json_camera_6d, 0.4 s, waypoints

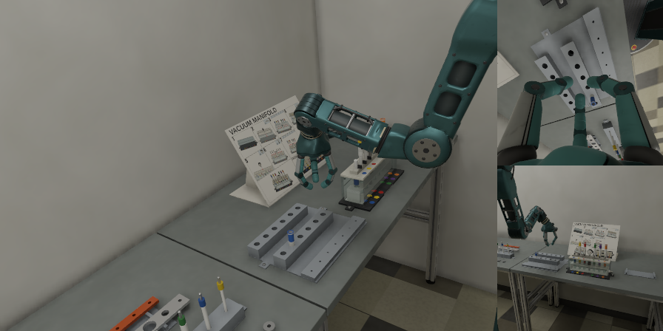R 189 45 1055, 16 89 42, -7 43 -90, 27, tips 0 -22 153, 19 11 152, -19 11 152. Base. Camera 674, -15 -90 -41
{"arm": {"position": [0.189, 0.045, 1.055], "rotation": [0.985, -0.111, -0.133, -0.073, 0.432, -0.899], "gripper": 0.027, "thumb": [0.000, -0.022, 0.153], "index": [0.019, 0.011, 0.152], "middle": [-0.019, 0.011, 0.152]}, "base": [0.000, 0.000, 0.000]}

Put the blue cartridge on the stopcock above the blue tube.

{"arm": {"position": [0.116, 0.148, 1.006], "rotation": [0.977, -0.066, -0.203, -0.155, 0.432, -0.888], "gripper": 0.027, "thumb": [0.000, -0.022, 0.153], "index": [0.018, 0.011, 0.152], "middle": [-0.018, 0.011, 0.152]}, "base": [0.000, 0.000, 0.000]}
